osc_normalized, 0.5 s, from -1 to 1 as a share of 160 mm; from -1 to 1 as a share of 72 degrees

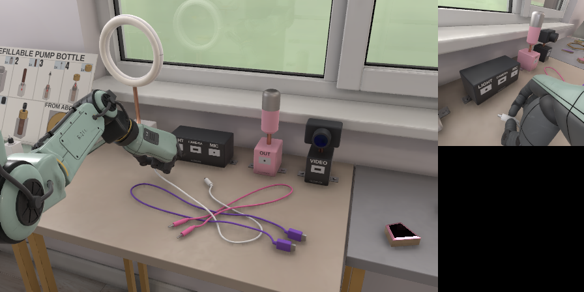R 321 555 36, -2 47 -88, 99 -9 -7, 0, tips 22 42 128, 25 66 131, 8 54 76, -13 51 68. Base. Camera 313 -322 514, 17 88 -44, 98 -19 -1

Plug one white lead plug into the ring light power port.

[-0.495, 0.503, 0.028, 0.051, 0.181, -0.317, 0.99, 0.000, 0.006, -0.003, 0.003, -0.006, -0.003, 0.000, 0.000, 0.000, 0.000, 0.000, 0.000, 0.000, 0.000, 0.000]
